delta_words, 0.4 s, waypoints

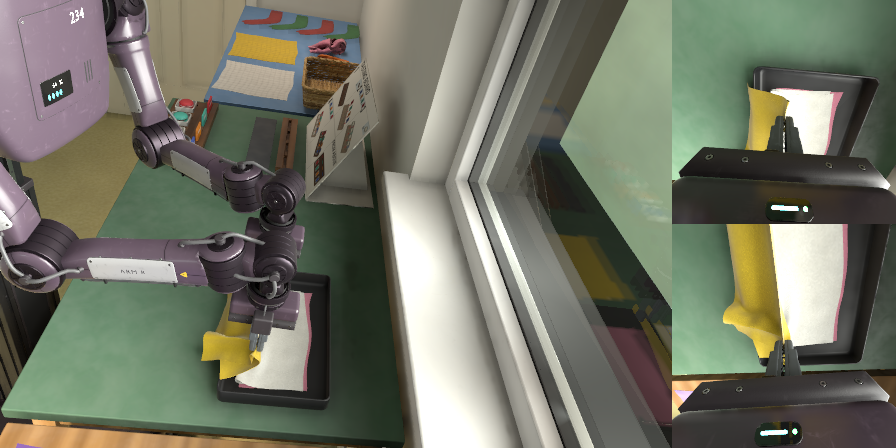R -20 757 602, -6 100 0, 100 6 0, 2. L -22 757 781, -7 100 0, 100 7 0, 2. Base. Camera 846, 10 61 78, 99 -16 0

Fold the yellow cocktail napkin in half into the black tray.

R right 24 down 13 tipleft 3 close 2 L right 25 down 13 away 1 tipleft 3 close 2 B500500500
